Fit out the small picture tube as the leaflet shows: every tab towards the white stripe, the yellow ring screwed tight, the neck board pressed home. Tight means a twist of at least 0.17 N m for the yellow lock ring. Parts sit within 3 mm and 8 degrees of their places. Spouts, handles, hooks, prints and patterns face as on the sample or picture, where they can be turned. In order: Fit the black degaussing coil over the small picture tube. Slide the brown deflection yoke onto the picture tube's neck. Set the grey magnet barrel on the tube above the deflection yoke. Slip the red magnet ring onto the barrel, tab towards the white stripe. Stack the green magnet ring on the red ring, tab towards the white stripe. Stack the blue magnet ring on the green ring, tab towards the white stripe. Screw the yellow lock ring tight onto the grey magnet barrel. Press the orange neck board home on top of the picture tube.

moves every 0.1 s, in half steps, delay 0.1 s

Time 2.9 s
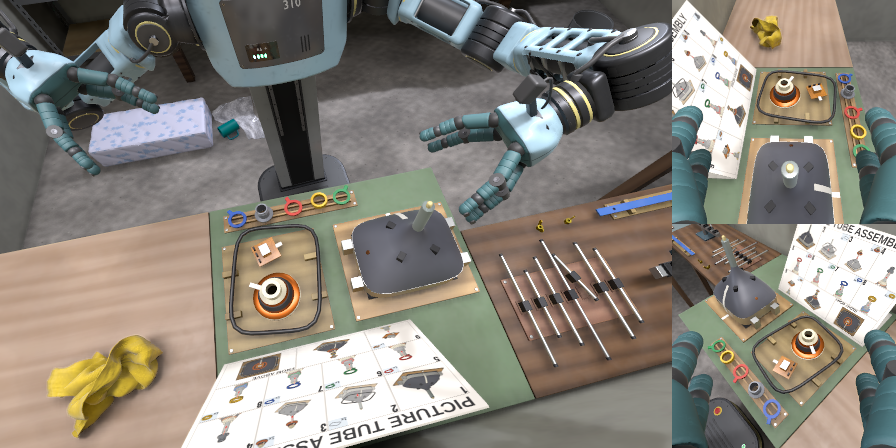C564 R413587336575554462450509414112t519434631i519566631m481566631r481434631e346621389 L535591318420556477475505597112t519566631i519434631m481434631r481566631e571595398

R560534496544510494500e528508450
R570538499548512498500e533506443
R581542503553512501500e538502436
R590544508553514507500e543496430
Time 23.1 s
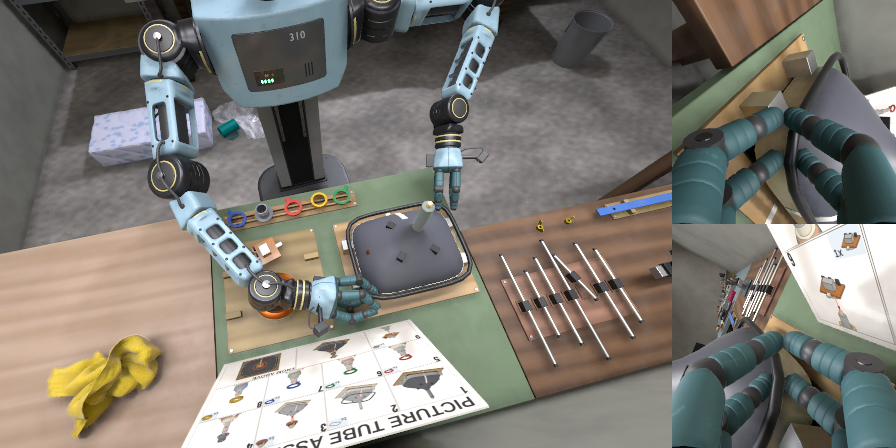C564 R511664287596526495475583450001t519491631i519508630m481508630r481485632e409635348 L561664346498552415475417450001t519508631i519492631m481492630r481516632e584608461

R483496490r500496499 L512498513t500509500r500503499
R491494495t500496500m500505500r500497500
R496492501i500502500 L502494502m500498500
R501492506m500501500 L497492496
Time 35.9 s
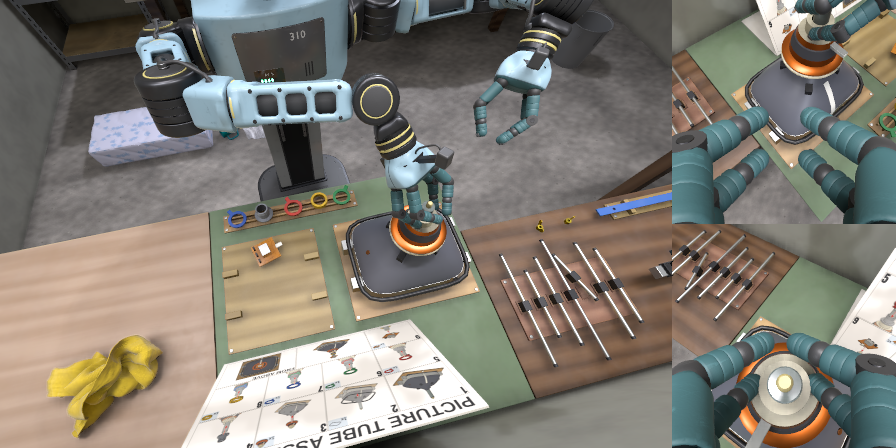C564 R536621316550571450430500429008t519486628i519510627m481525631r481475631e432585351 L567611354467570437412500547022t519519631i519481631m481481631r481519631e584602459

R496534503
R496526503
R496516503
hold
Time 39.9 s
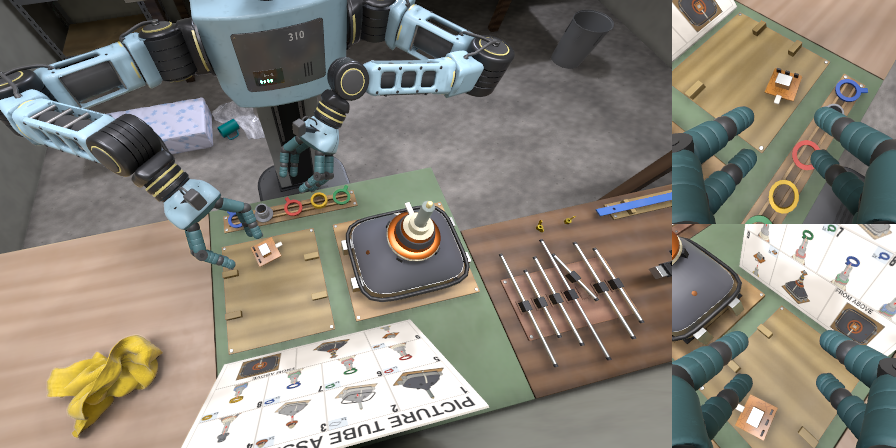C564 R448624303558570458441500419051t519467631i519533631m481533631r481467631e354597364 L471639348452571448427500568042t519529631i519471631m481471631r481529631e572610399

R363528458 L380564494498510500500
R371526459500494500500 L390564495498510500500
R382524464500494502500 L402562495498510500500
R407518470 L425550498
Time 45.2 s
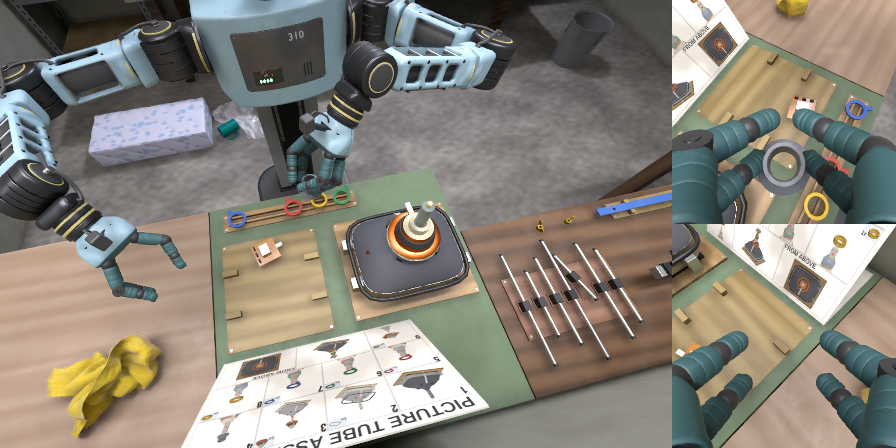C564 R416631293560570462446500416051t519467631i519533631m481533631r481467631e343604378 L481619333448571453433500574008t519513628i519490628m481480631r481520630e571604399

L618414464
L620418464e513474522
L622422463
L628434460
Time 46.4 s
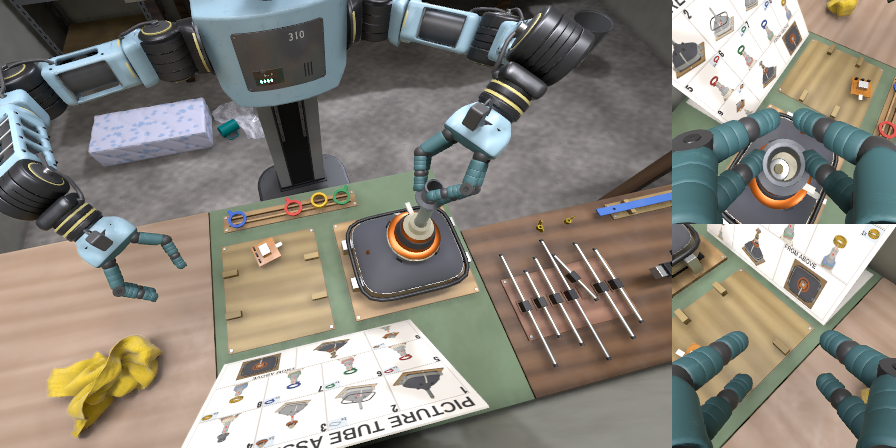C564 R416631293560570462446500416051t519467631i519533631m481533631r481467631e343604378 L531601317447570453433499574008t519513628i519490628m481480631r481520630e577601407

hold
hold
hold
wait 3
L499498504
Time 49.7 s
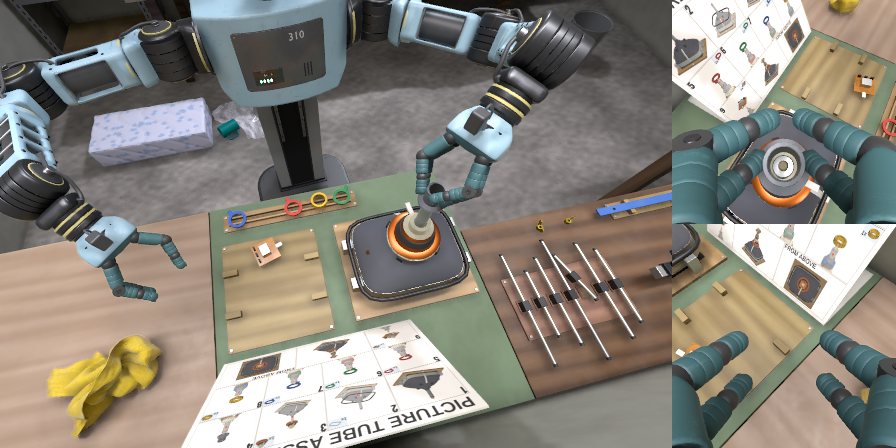C564 R416631293560570462446500416051t519467631i519533631m481533631r481467631e343604378 L531602316448571453433500574008t519513628i519490628m481480631r481520630e577601407

L500548500
L500564502
L500570502
L501570504
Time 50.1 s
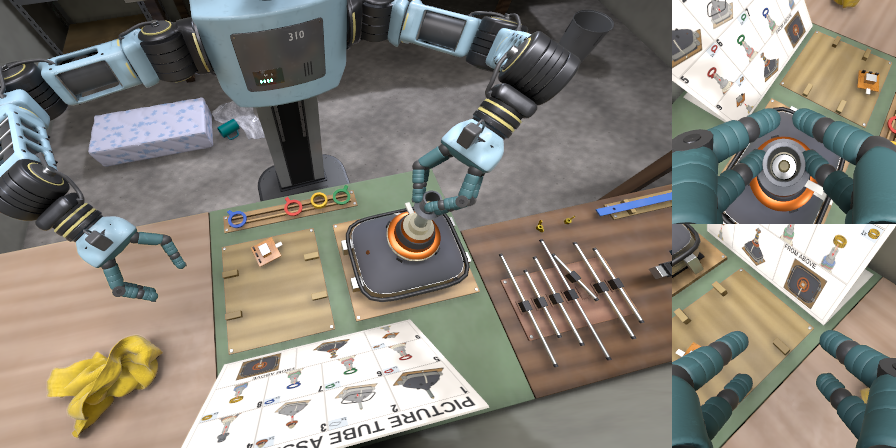C564 R416631293560570462446500416051t519467631i519533631m481533631r481467631e343604378 L531611316448571453433500574008t519513628i519490628m481480631r481520630e578605409

L501560504
L501552504
L500540502
L500532502
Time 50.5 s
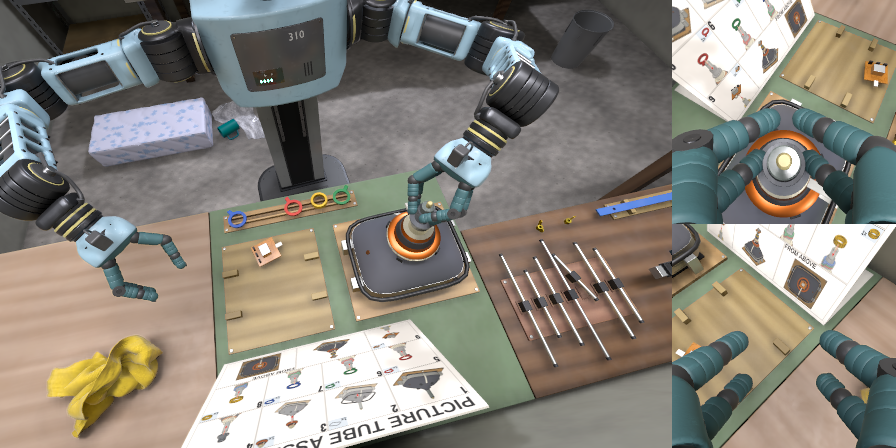C564 R416631293560570462446500416051t519467631i519533631m481533631r481467631e343604378 L531619316448571453433500574008t519513628i519490628m481480631r481520630e579608411

hold
hold
hold
hold
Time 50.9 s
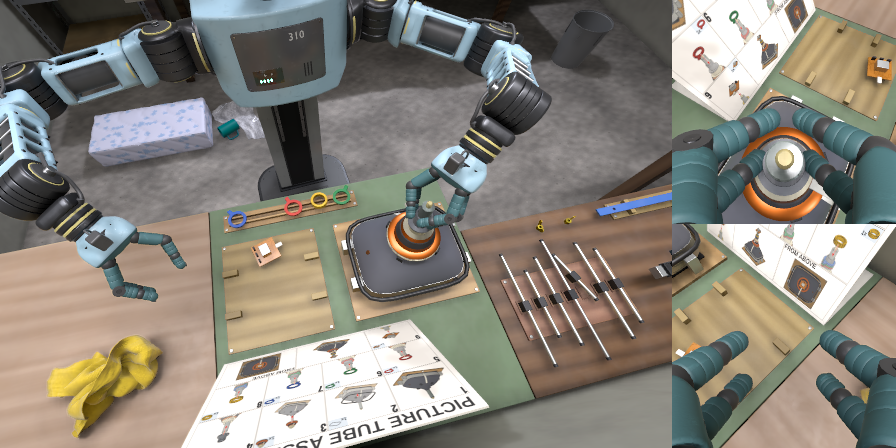C564 R416631293560570462446500416051t519467631i519533631m481533631r481467631e343604378 L531622316448571453433500574008t519513628i519490628m481480631r481520630e579610412

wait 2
L500500502t500503501i500497501m500508498r500492498
Lt500509502i500490502m500500499r500500499
Lt500513502i500484503m500493500r500506500
Lt500512502i500485503m500492501r500507501
Lm500492501r500507501
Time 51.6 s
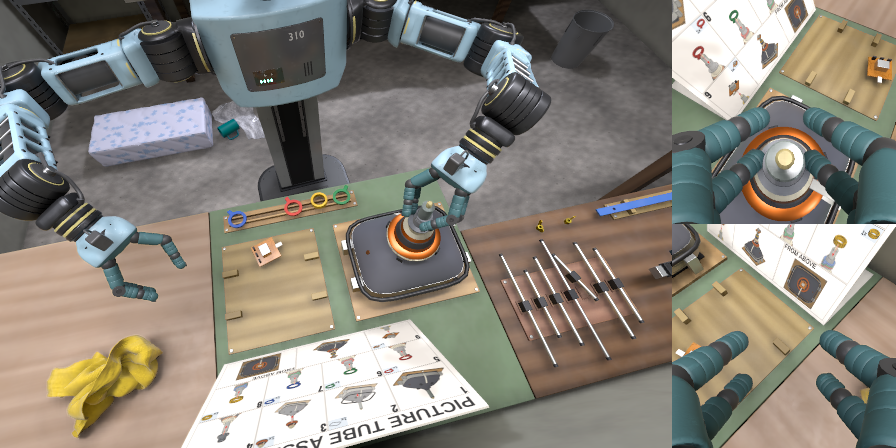C564 R416631293560570462446500416051t519467631i519533631m481533631r481467631e343604378 L531622316448571453433500574028t519523630i519479630m481477631r481523630e579610412

Lm500496501r500504501
Lm500499500r500502500
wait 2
R510502513500496500500t500495500i500505500m500505500r500495500 L507490509
R522506527500492500500 L515478518
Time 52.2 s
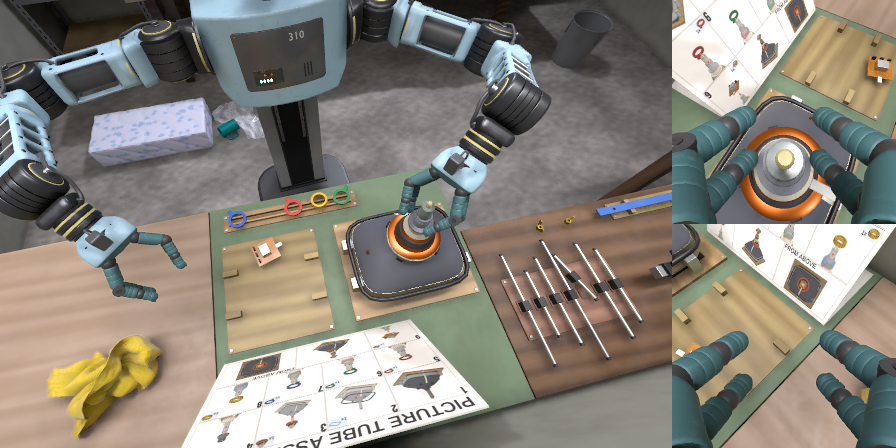C564 R417631293560570462446500416052t519466631i519534631m481534631r481466631e343604378 L531622316448571453433500574040t519528631i519472631m481472631r481529631e579610412

R539512551500486498500i500504500m500504500 L531460532
R556518571500480498500 L544446544498498500500
R573522591499474496500 L561438562500492500500
R585526604499470496500 L573440579500486500500
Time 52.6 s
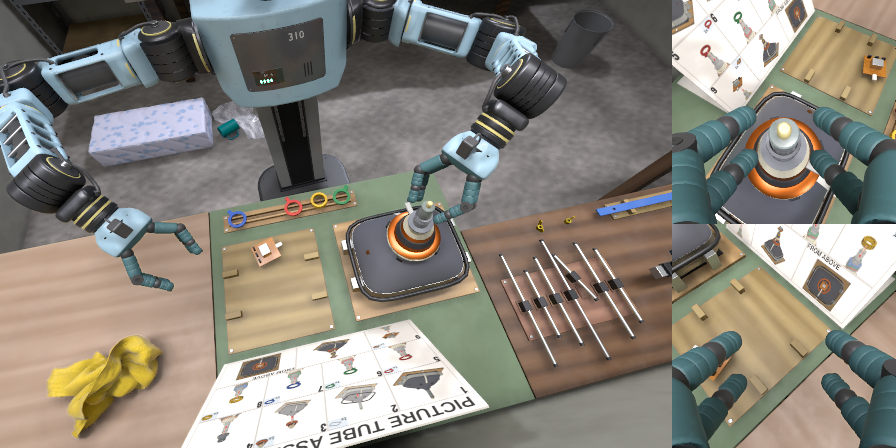C564 R423633300563570466452500412059t519462631i519538631m481538631r481462631e343604380 L536617321448571452432500574040t519528631i519472631m481472631r481529631e581608415

R590530611499468496500 L583454594500478500500
R592530615499468496500 L589470603500472500500
R592534615499466496500 L591486607500468500500
R592538615499466496500 L591496607500466500500
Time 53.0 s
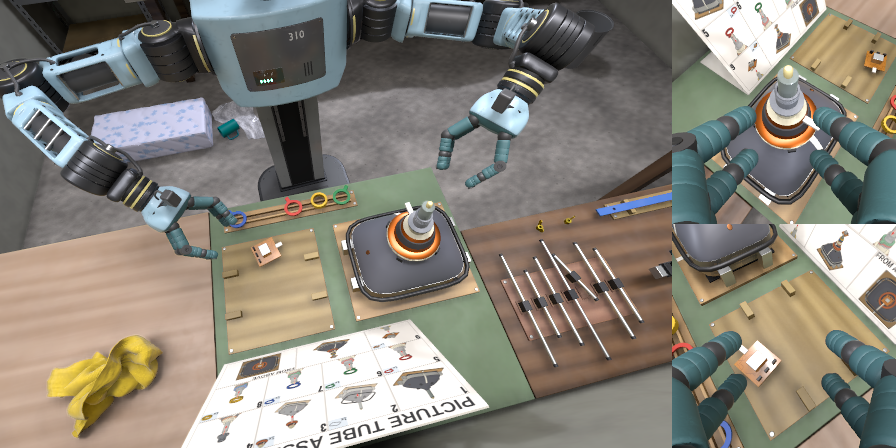C564 R438638319569568478469500405060t519462631i519538631m481538631r481462631e342605381 L551609336455570445423501563040t519528631i519472631m481472631r481529631e586606434

R592544613499466494500 L584504602502468500500
R590550611499466494500 L575506591502472500500
R587560607499466494500e522506457 L560508573502478500500
R582566602499466494500e531506449 L544506555502484500500e487490568
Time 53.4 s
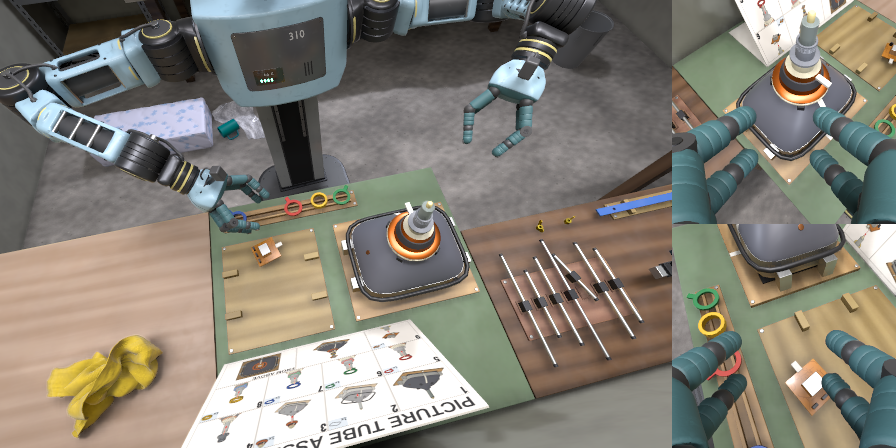C564 R451645334574567488484500401060t519462631i519538631m481538631r481462631e343606378 L562610349464570439414501551040t519528631i519472631m481472631r481529631e586604450

R575572593499468496500 L527504533500490500500
R564574582499470496500
R549564566500476498500
R535550548500482498500
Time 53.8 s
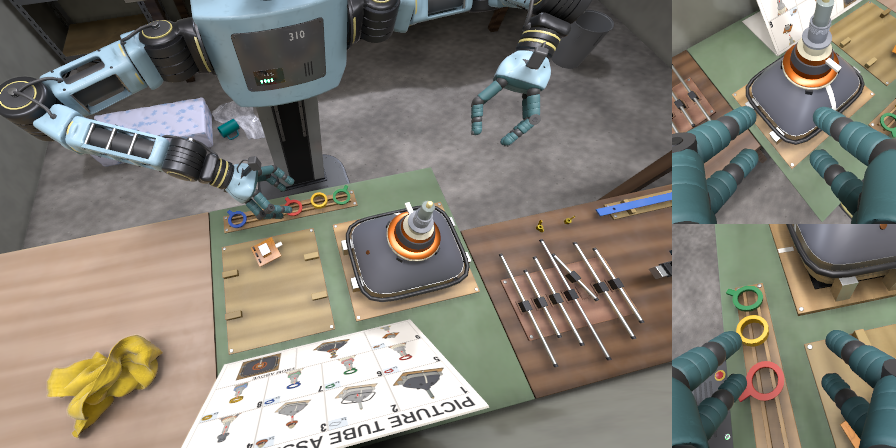C564 R463656348576565501501500400060t519462631i519538631m481538631r481462631e348607370 L567611354467570437411501546040t519528631i519472631m481472631r481529631e584602459

R520532530
R508516515500494498500
hold
hold
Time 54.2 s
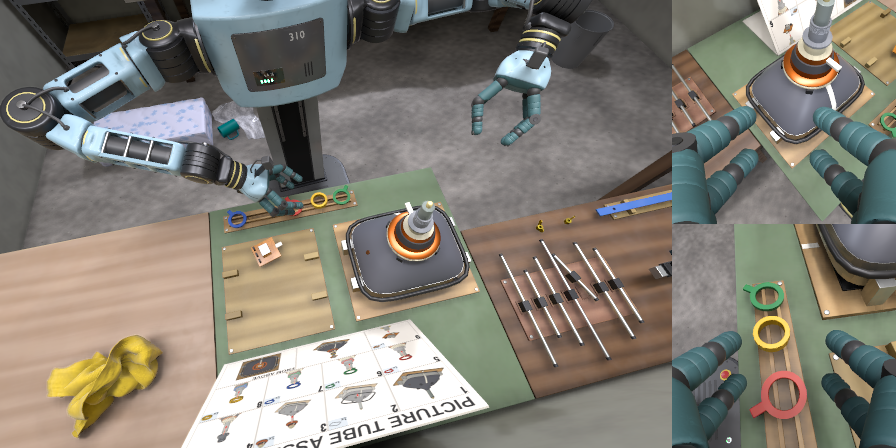C564 R467661353576564505507500400060t519462631i519538631m481538631r481462631e352609366 L567611354467570437411501546040t519528631i519472631m481472631r481529631e584602459

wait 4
R498500500
R496500501
hold
hold
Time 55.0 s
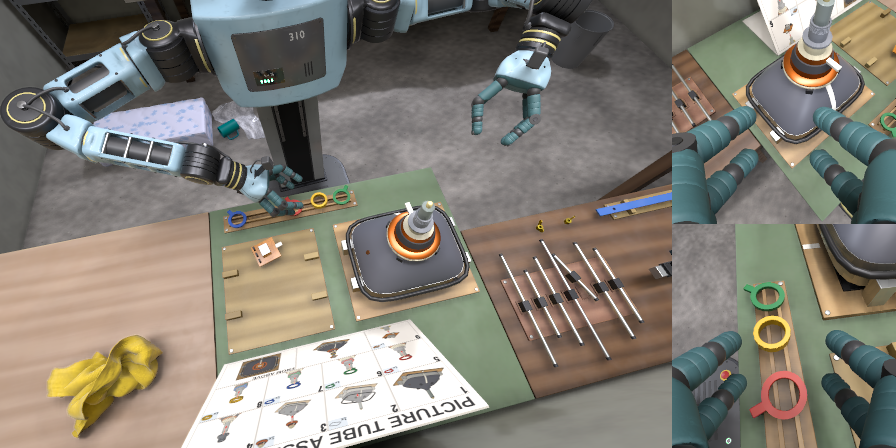C564 R467661353576564506508500400060t519462631i519538631m481538631r481462631e352609366 L567611354467570437411500546040t519528631i519472631m481472631r481529631e584602459

hold
hold
R498512502
R498526502
R498544502
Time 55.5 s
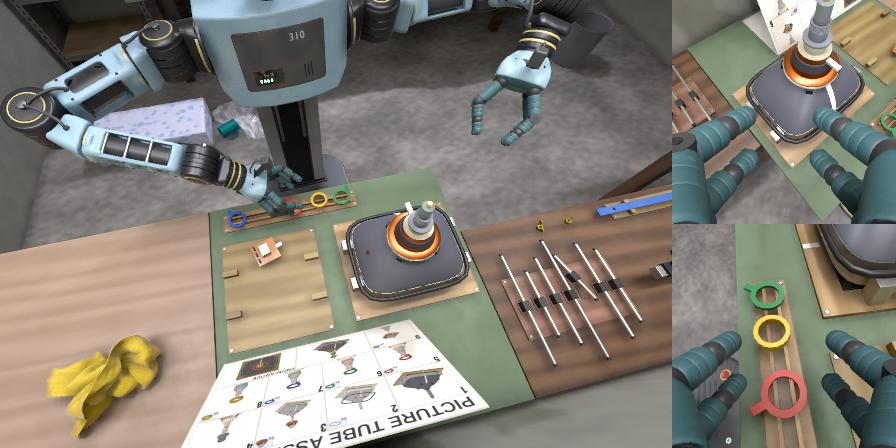C564 R466661353576564506508500400060t519462631i519538631m481538631r481462631e351610366 L567611354467570437411500546040t519528631i519472631m481472631r481529631e584602459

R498554502 L496500501
R498552502
R498546502t500506500i500494500m500494500r500506500
R498534502t500512500i500488500m500488500r500512500 L498498502
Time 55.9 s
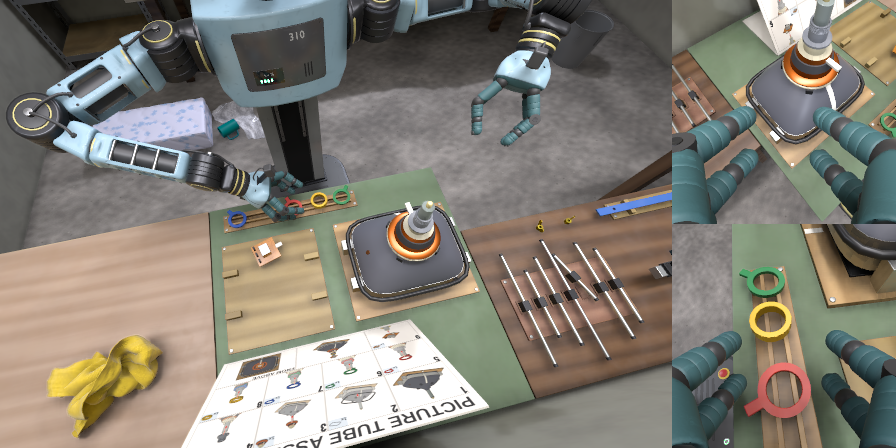C564 R467670353577564506508500400059t519462631i519538631m481538631r481462631e353613365 L567611354467570437411501546040t519528631i519472631m481472631r481529631e584602459

R498524500t500512500i500488500m500488500r500512500
Rt500502500i500498500m500498500r500502500
Rt500502500i500495499m500494499r500506499
Rt500504498i500492497m500489497r500511497
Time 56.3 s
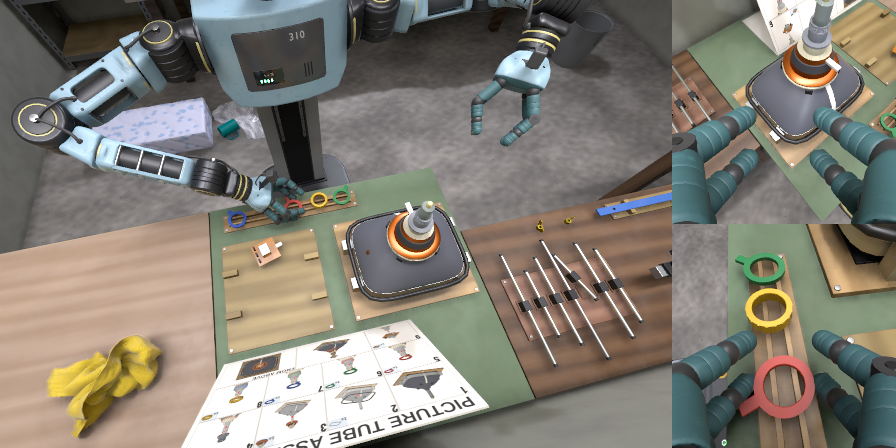C564 R466673353577564506508500400039t519473631i519528631m481530631r481469631e353613365 L567611354467570437411501546040t519528631i519472631m481472631r481529631e584602459

Rt500507498i500489497m500486497r500514497
hold
hold
hold
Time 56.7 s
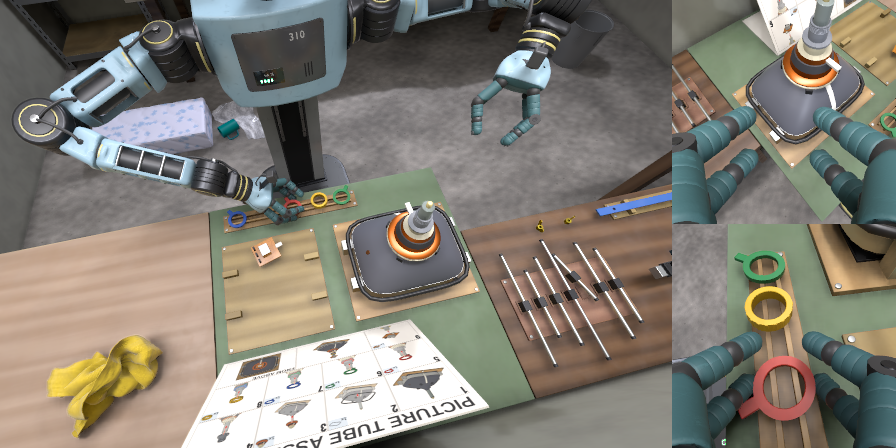C564 R466674353576564506508500400026t519478629i519519629m481529631r481471631e353614365 L567611354467570437411500546040t519528631i519472631m481472631r481529631e584602459

R498486502500502500500
R498468502
R500436502500506500500
R504408499500508500500
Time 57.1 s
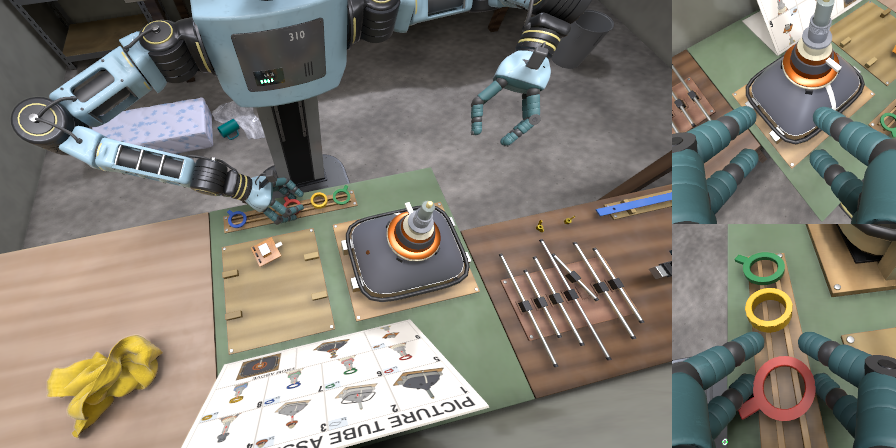C564 R466671353576564505507500400023t519479629i519518628m481529631r481471631e352612365 L567611354467570437411500546040t519528631i519472631m481472631r481529631e584602459

R515386494500510500500e500462498
R529374488500510500500e512458482
R549372477500512500500e533454463
R567378471500512500500e552450449
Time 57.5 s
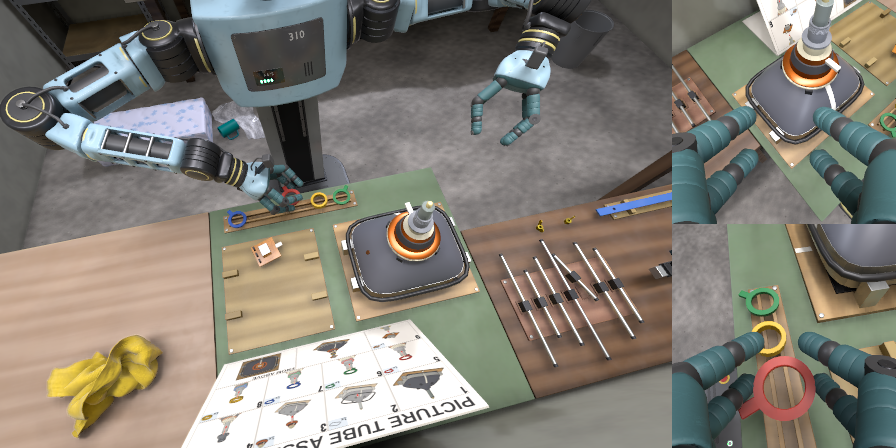C564 R468657352576565502502500400023t519479629i519518628m481529631r481471631e352608365 L567611354467570437411501546040t519528631i519472631m481472631r481529631e584602459

R582386463500512498500e572452438
R591394457500512498500e586450436
R597396455500512498500
R599400454500514498500
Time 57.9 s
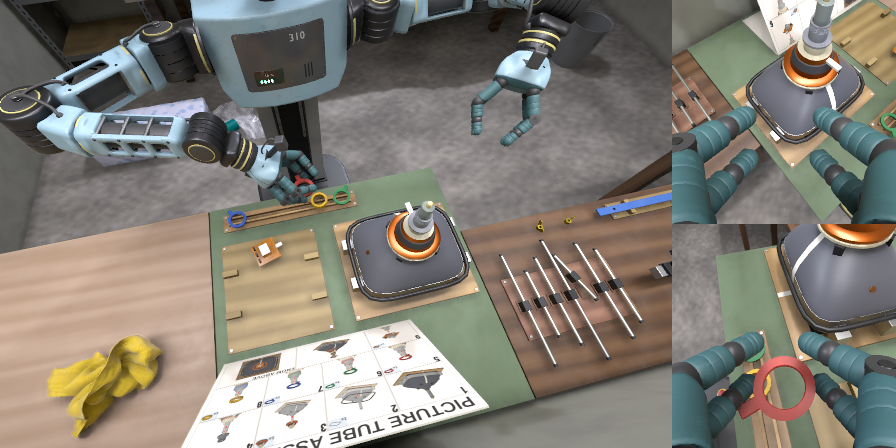C564 R480639346576565497496500400023t519479629i519518628m481529631r481471631e362601356 L567611354467570437411501546040t519528631i519472631m481472631r481529631e584602459

R601400454498514498500
R600402452498514498500
R600400452498512498500
R600400452500512498500
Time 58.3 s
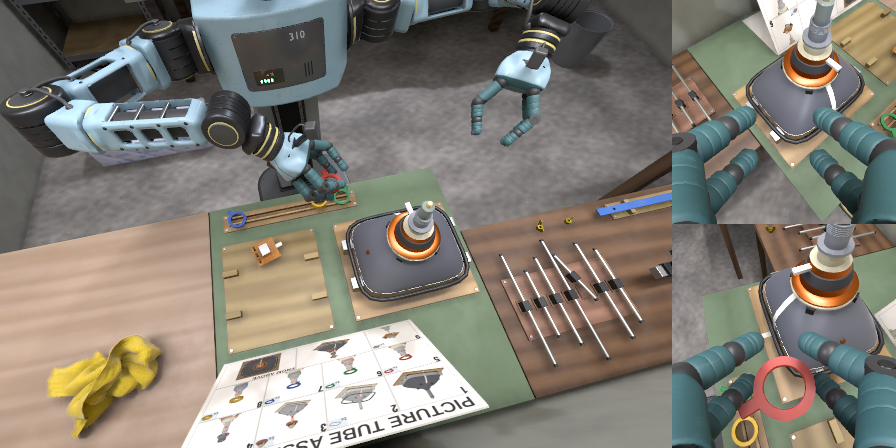C564 R495623338575565492489500401023t519479629i519518628m481529631r481471631e377593348 L567611354467570437411501546040t519528631i519472631m481472631r481529631e584602459

R602404452500512498500
R604412450500514498500
R612426446498514498500
R616446444498514498500e631468511
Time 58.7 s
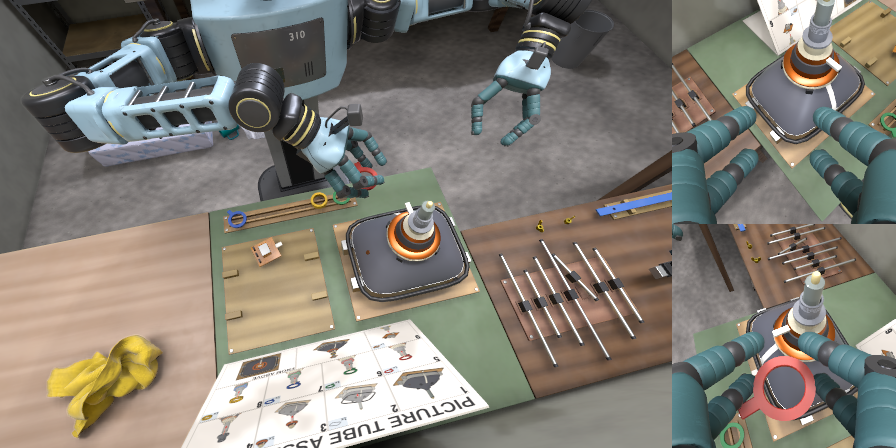C564 R513607329575565487482501402023t519479629i519518628m481529631r481471631e400584345 L567611354467570437411501546040t519528631i519472631m481472631r481529631e584602459

R614476444498514498500
R602504448498512498500
R579524457498510498500
R553532471497508496500
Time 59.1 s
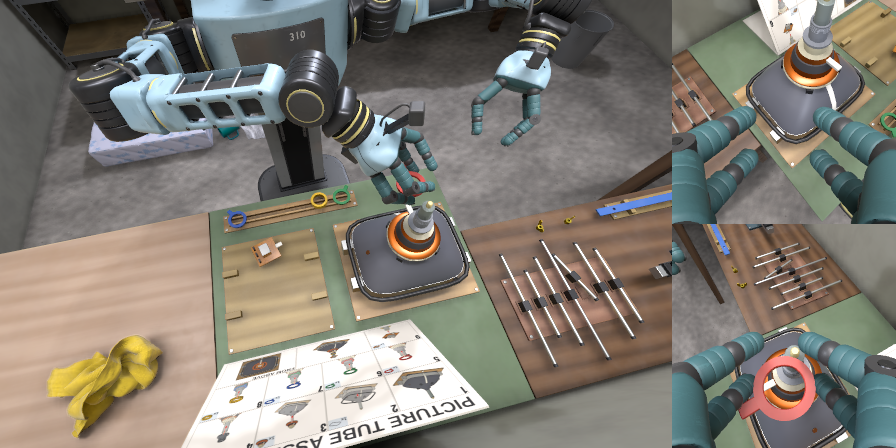C564 R529602322574566483477501403023t519479629i519518628m481529631r481471631e415582347 L567611354467570437411501546040t519528631i519472631m481472631r481529631e584602459

R528526482
hold
hold
hold
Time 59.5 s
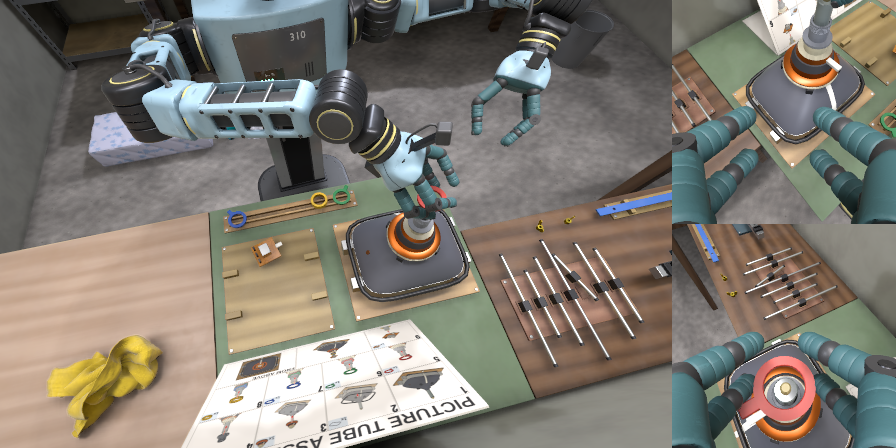C564 R536606318574565480474500404023t519479629i519518628m481529631r481471631e422584348 L567611354467570437411500546040t519528631i519472631m481472631r481529631e584602459

hold
hold
hold
hold
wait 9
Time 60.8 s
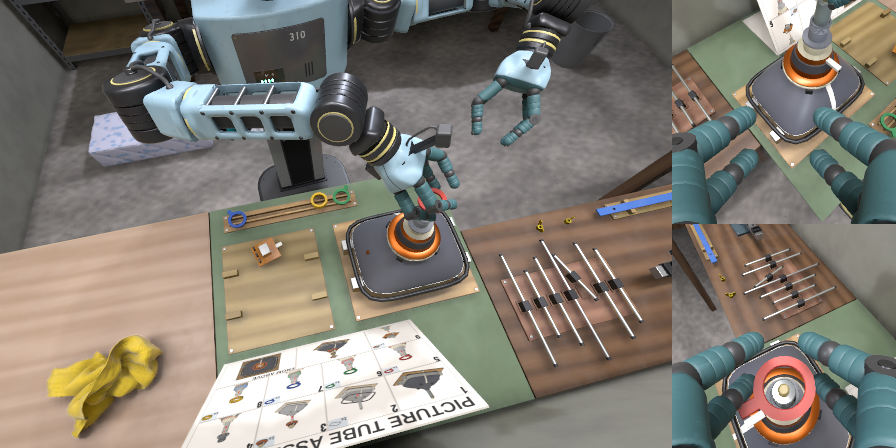C564 R536607318574564480473500404023t519479629i519518628m481529631r481471631e422584348 L567611354467570437411500546040t519528631i519472631m481472631r481529631e584602459

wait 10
R496510503
R496524503
R496542503
R498554502
R498554502
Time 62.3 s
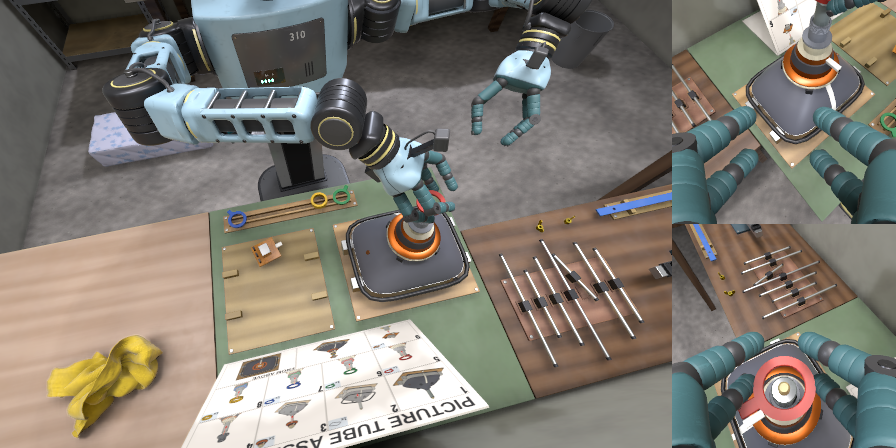C564 R536610318574564480473500404023t519479629i519518628m481529631r481471631e422586347 L567611354467570437411500546040t519528631i519472631m481472631r481529631e584602459

R496550503
R496542503
R496538501
R498536502
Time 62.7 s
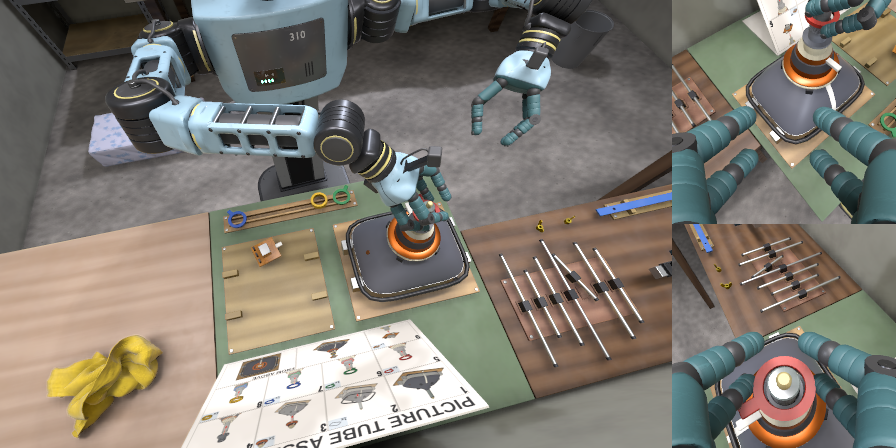C564 R536618318574564480473500404023t519479629i519518628m481529631r481471631e421589346 L567611354467570437411500546040t519528631i519472631m481472631r481529631e584602459

R498534502
R496530503
R496524503
hold
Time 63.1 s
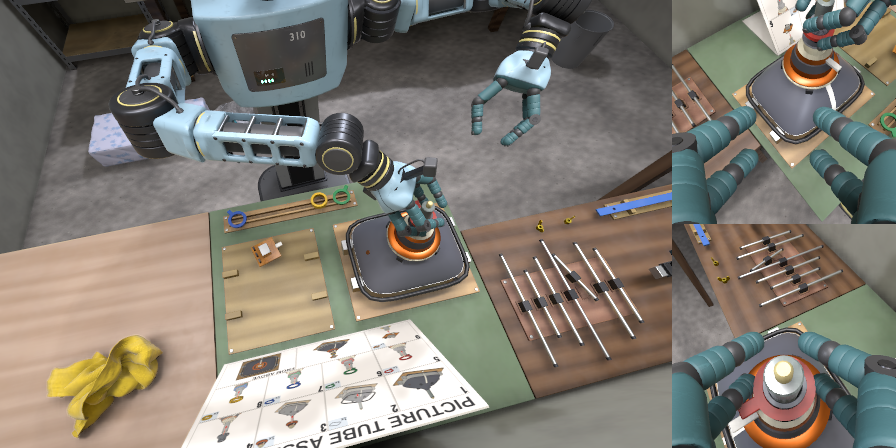C564 R536624318574564480473500404023t519479629i519518628m481529631r481471631e421591345 L567611354467570437411500546040t519528631i519472631m481472631r481529631e584602459

hold
R498502500
hold
hold
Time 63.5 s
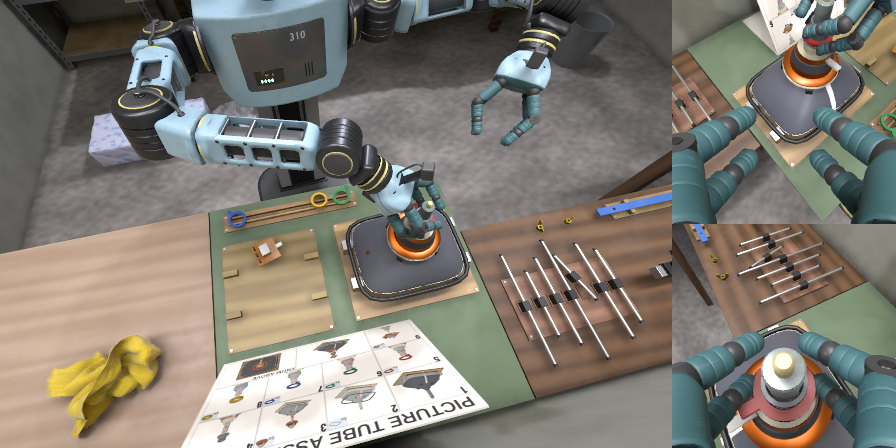C564 R536626318574564480473500404023t519479629i519518628m481529631r481471631e420592345 L567611354467570437411500546040t519528631i519472631m481472631r481529631e584602459

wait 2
Rt500499500i500501500m500488497r500511497
Rt500495501i500506501m500494499r500506499
Rt500488502i500514503m500503500r500497500
Rt500486501i500518502m500508500r500493500
Rt500489501m500508500r500492500
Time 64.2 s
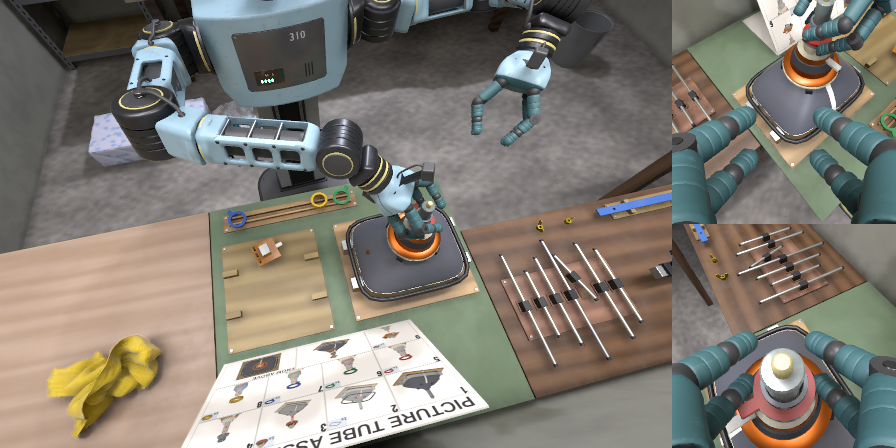C564 R536626318574564480473500404038t519471631i519525630m481531631r481469631e420592345 L567611354467570437411500546040t519528631i519472631m481472631r481529631e584602459

hold
Ri500504500m500503500r500497500
Rm500501500
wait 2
R487490506 L490502501500502500500t500508500i500491500m500492500r500508500
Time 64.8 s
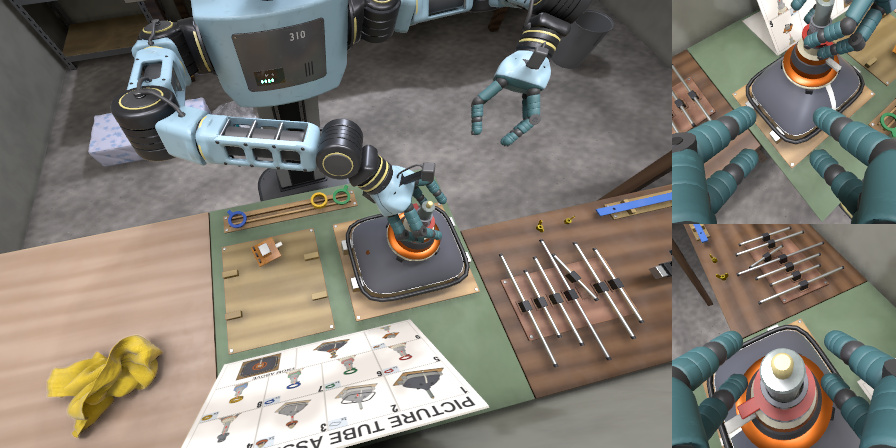C564 R536626318574564480473500404058t519463631i519537631m481537631r481463631e420592345 L567611354467570437411500546040t519528631i519472631m481472631r481529631e584602459

R473478508 L482508502500504500500t500510500i500490500m500490500r500509500
R450460515 L466516505500508500500
R427444516 L452524504500512500500
R403438513500502502500 L436532505500518500500t500501500
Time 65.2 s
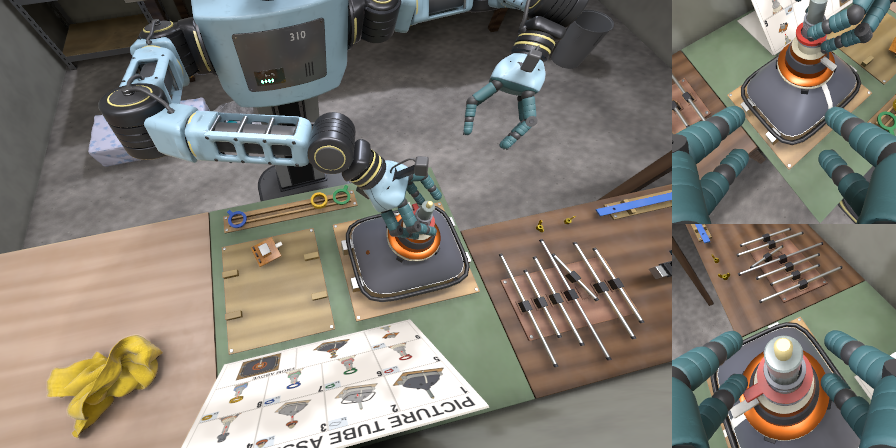C564 R532622319574564480473500404058t519463631i519537631m481537631r481463631e417590345 L564612354466570438413500549057t519537631i519464631m481463631r481536631e584602459

R382446506500504502500 L424540506502522500500
R368466492501506504500 L414546508500526500500i500499500r500501500
R360486481501508504500e376496511 L408550508500528500500
R357502471503510504500e377506517 L406552509500528500500
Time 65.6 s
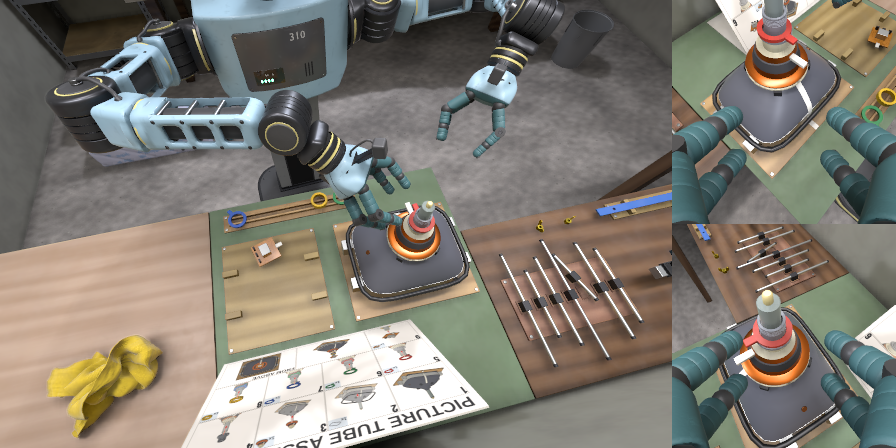C564 R515615319573565478471499404058t519463631i519537631m481537631r481463631e402586345 L553619355459571442419500558059t519538631i519463631m481462631r481537631e584602460

R356512465503512504500e380514522 L406552507500528500500
R356516463503512504500e383522528 L406552507500528500500
R355518461503512504500e388524535 L404552507500530500500
R353520461503512504500 L404554509500530500500
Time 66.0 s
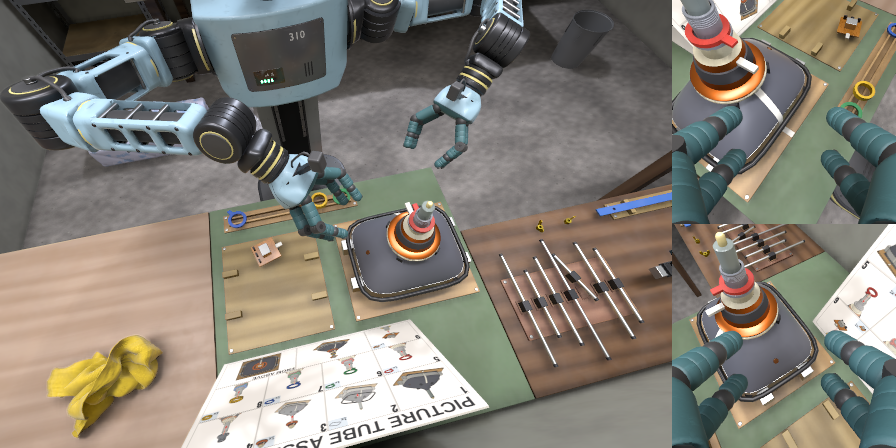C564 R493616314571566474465500406058t519463631i519537631m481537631r481463631e383588348 L539627356451571449428500570059t519538631i519462631m481462631r481538631e585603457

R356522463503512504500 L406554509502528500500
R356522463503510506500 L408556508502528500500
R358524463503510506500 L410556508500528500500
R355526461503512506500 L410560508500530500500
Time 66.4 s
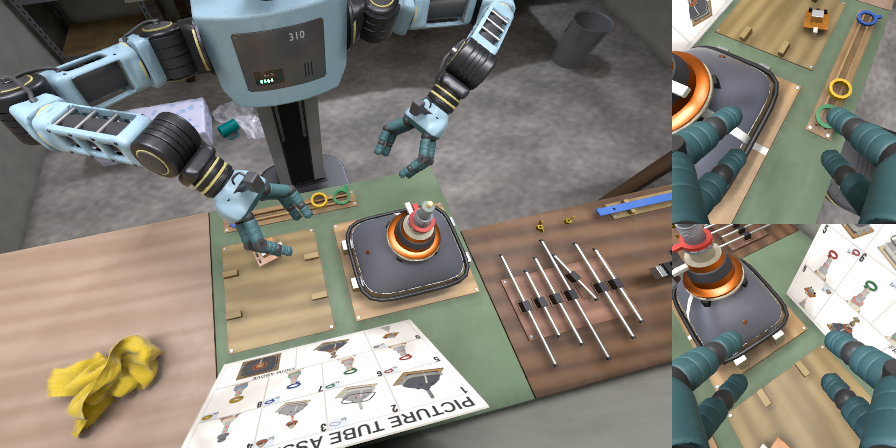C564 R471619308568567470460500408058t519463631i519537631m481537631r481463631e366592355 L524636357444571458440500580059t519538631i519462631m481462631r481538631e586606451

R358526463503512504500 L412562508500528500500e502528437
R358528463501512504500 L414564508500528500500e499528436
R358528463501512504500 L416566507500528500500e497528434
R358530463501512504500 L420568507500528500500
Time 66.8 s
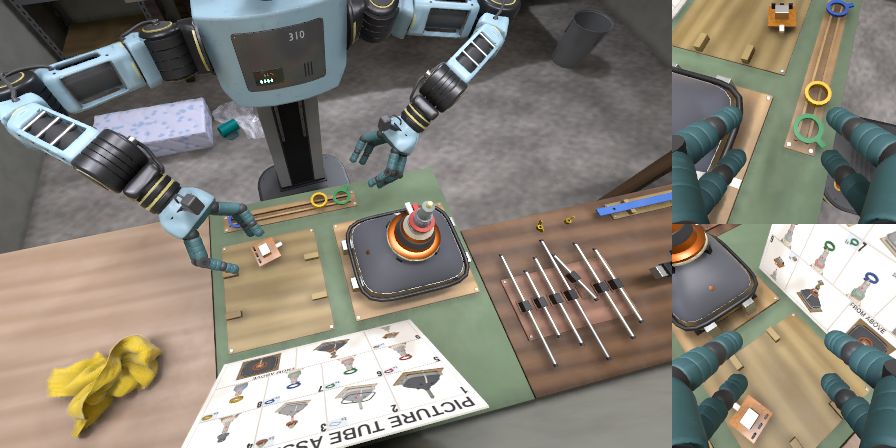C564 R449624302565568467454500411058t519463631i519537631m481537631r481463631e354598364 L510646358438571467453500588059t519538631i519462631m481462631r481538631e586610442

R360530463503512504500 L424568506500528500500
R368528465503512504500 L434562505500524500500
R381524468503510504500 L446556505500520500500
R404520477501508504500 L460542505500516500500
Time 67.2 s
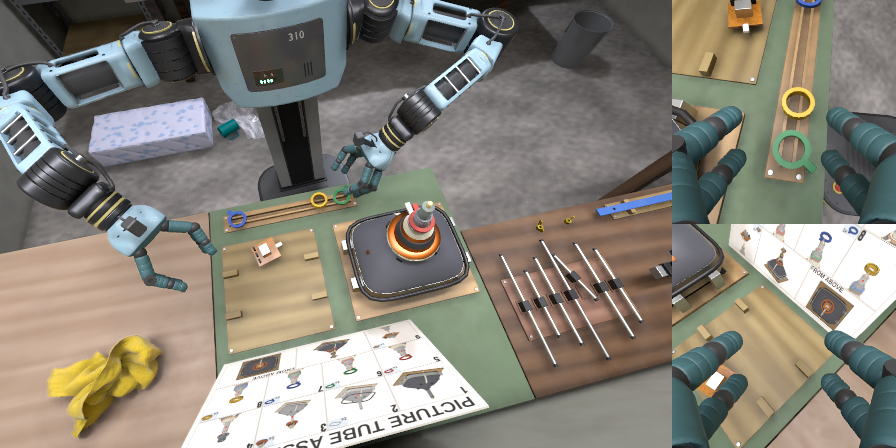C564 R428628296562570463449500414058t519463631i519537631m481537631r481463631e346602374 L499656359434571476466500594059t519538631i519462631m481462631r481538631e585615432

R429514483501506504500 L473532506500512500500
R456508492 L484518504
hold
hold
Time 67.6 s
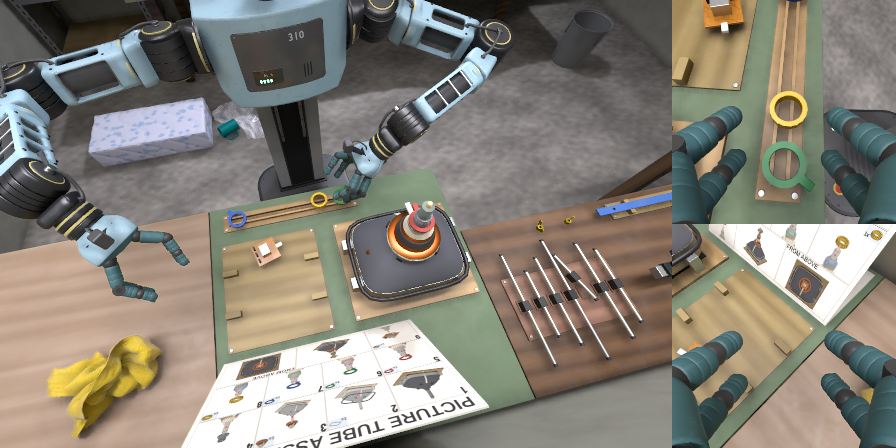C564 R416631293560571462446500416058t519463631i519537631m481537631r481463631e343603378 L494661360432571481472500596059t519538631i519462631m481462631r481538631e584619427

R498498500
L500500502
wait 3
R503498504
R505498503 L502500502
hold
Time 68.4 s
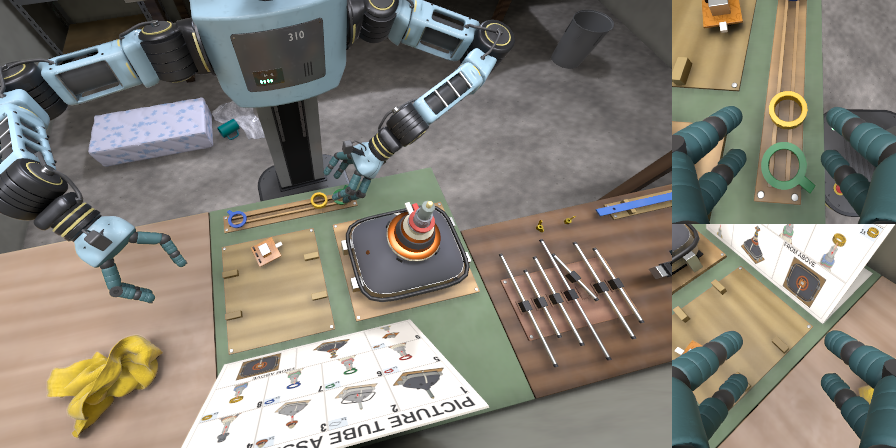C564 R416631293559571462446500416058t519463631i519537631m481537631r481463631e343604378 L494661360432571481472500596059t519538631i519462631m481462631r481538631e584619427

hold
hold
R500498502
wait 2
L500510502
L500524502
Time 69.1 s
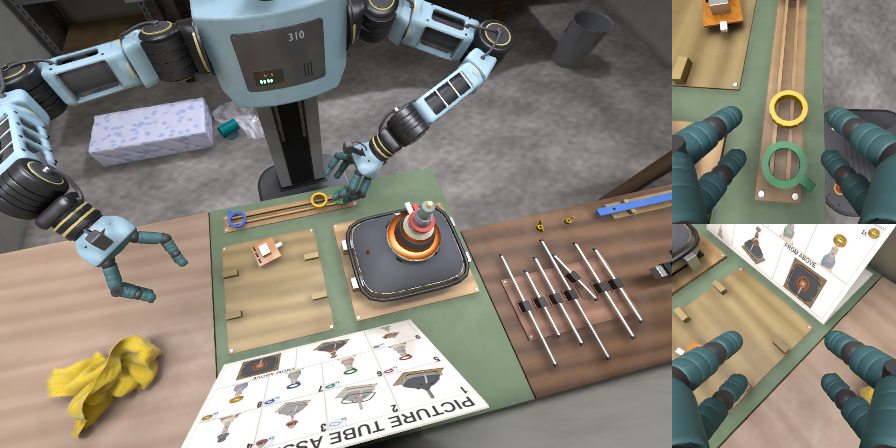C564 R416631293559571462446500416058t519463631i519537631m481537631r481463631e343604378 L494662360432571481472500596059t519538631i519462631m481462631r481538631e584619427

L498542502
L498552502
L498554502
L500546502t500494500i500506500m500506500r500494500
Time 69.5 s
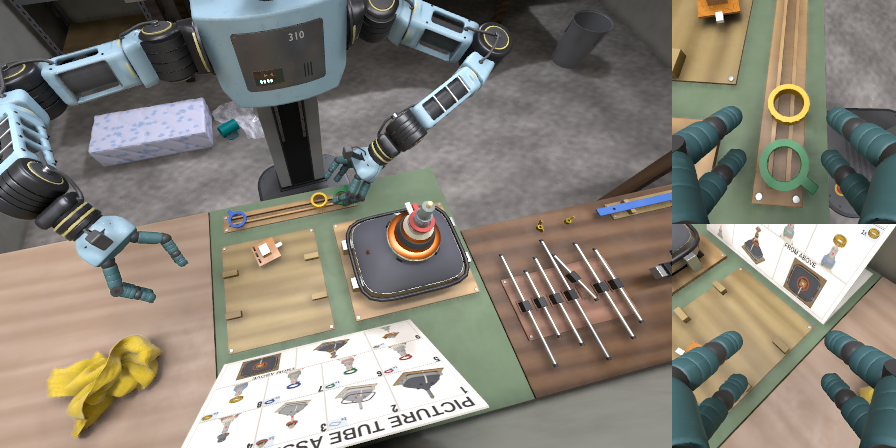C564 R416631293559571462446500416058t519463631i519537631m481537631r481463631e343604378 L494667360432571481472500596059t519538631i519462631m481462631r481538631e583621427

L501534504t500488500i500512500m500512500r500488500
L500524502t500488500i500512500m500512500r500488500
Lt500498500i500502500m500502500r500498500
Lt500498499i500505499m500506499r500494499
